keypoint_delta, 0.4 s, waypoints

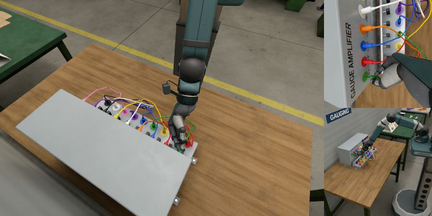R 53 463 163, 12 29 -95, -34 91 23, 1, tips 16 35 124, 16 58 126, 7 45 64. Camera 1447, -1 83 55, 100 1 0

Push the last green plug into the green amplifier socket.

R496500493499504500502496498t501506498i501494498m500499501
